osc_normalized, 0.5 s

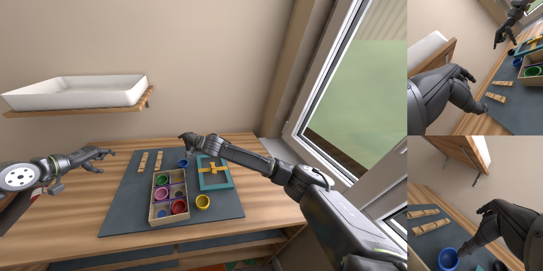R 629 22 150, 35 41 -84, 83 28 48, 60, tips 13 -11 103, 13 88 104, 5 36 62, -9 34 56, -18 33 50. L 533 296 183, 41 -24 -88, -71 53 -47, 37, tips 13 -6 105, 13 -72 106, 5 -37 62, -8 -34 56, -18 -33 50. Base. Camera 141 -9 553, 81 -11 -58, -13 -99 0

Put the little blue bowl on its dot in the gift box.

[-0.010, -0.003, 0.004, 0.000, 0.000, 0.000, -0.49, 0.000, 0.000, 0.000, 0.000, 0.000, 0.000, 0.000, 0.000, 0.000, 0.000, 0.000, 0.000, 0.000, 0.000, 0.000, 0.000, 0.000, 0.000, 0.000, 0.000, 0.000, 0.10, 0.000, 0.000, 0.000, 0.000, 0.000, 0.000, 0.000, 0.000, 0.000, 0.000, 0.000, 0.000, 0.000, 0.000, 0.000, 0.000, 0.000, 0.000]
